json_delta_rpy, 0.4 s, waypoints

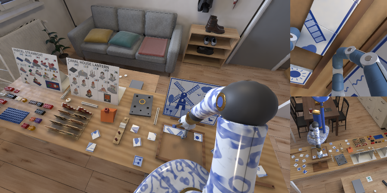R 389 236 40, 13 8 -99, 84 52 15, 41, tips 0 -73 147, 5 2 145, -7 2 147. Base. Head 45 54. Camera -8 203 789, 42 42 -81, 71 -71 0

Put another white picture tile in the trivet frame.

{"arm": {"position": {"x": -6.4, "y": -2.1, "z": 1.7}, "rotation": {"roll": 0.1, "pitch": -0.1, "yaw": 0.0}, "grip": 0.18, "thumb": {"thumb_x": 0.0, "thumb_y": 0.3, "thumb_z": 0.1}, "index": {"index_x": -3.4, "index_y": -1.2, "index_z": -1.7}, "middle": {"middle_x": 3.7, "middle_y": 0.0, "middle_z": -1.5}}, "base": {"forward": 0.1, "left": -0.1, "turn_left": 0.0}}
